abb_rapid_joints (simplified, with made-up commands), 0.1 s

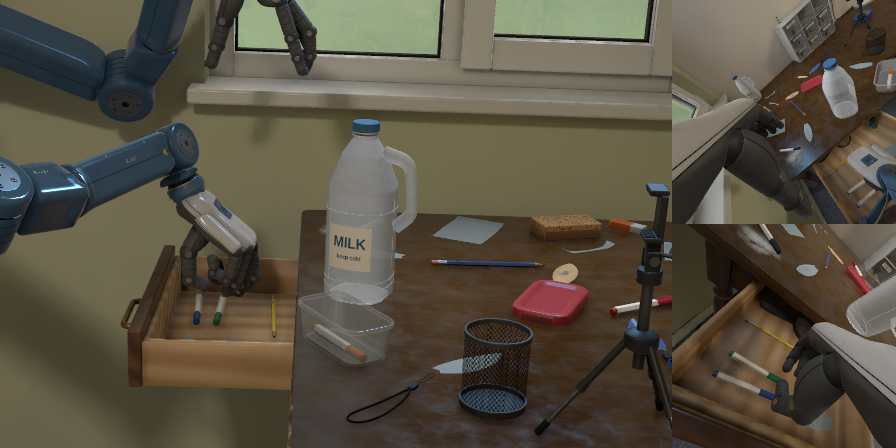R joints 61 10 -82 87 35 -83 71, 704 137 734, -18 -3 -98, 98 9 -18, 6, tips 24 47 155, 25 86 157, 9 62 105, -14 57 94, -30 56 85. L joints 57 30 -21 111 39 -116 32, 748 266 1131, 0 0 -100, -100 0 0, 136, tips 21 15 175, 30 -148 177, 6 -149 178, -18 -150 173, -40 -147 146. Torso joints 335. Camera 1136 -1673 1442, -12 95 -29, 99 13 4
T_ROB_R: MoveAbsJ [60.7,9.9,-81.6,87.4,35.4,-82.7,70.8], v10, fine, tool0;
T_ROB_R: g_MoveTo 5.6;
T_ROB_R: Set_thumb [24.2,47.1,154.5];
T_ROB_R: Set_index [25.3,86.2,156.8];
T_ROB_R: Set_middle [8.6,61.8,105.1];
T_ROB_R: Set_ring [-13.9,56.9,93.8];
T_ROB_R: Set_little [-30.1,55.9,84.8];
T_ROB_L: MoveAbsJ [57.1,30.1,-21.1,111.4,38.6,-115.8,31.6], v10, fine, tool0;
T_ROB_L: g_MoveTo 136.3;
T_ROB_L: Set_thumb [21.3,15.4,175.3];
T_ROB_L: Set_index [29.9,-148.5,177.0];
T_ROB_L: Set_middle [5.7,-149.0,177.9];
T_ROB_L: Set_ring [-17.8,-149.9,172.6];
T_ROB_L: Set_little [-39.9,-147.0,145.9];
Set_torso [335.4];

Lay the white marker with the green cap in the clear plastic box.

T_ROB_R: MoveAbsJ [59.1,10.0,-82.3,86.3,33.4,-80.4,71.0], v200, fine, tool0;
T_ROB_R: g_MoveTo 5.2;
T_ROB_R: Set_thumb [24.3,47.2,154.5];
T_ROB_R: Set_index [24.8,85.5,156.5];
T_ROB_R: Set_middle [8.6,62.1,105.2];
T_ROB_R: Set_ring [-13.9,57.0,94.0];
T_ROB_R: Set_little [-29.7,55.9,84.7];
T_ROB_L: MoveAbsJ [57.1,30.1,-21.1,111.5,38.6,-115.8,31.6], v10, fine, tool0;
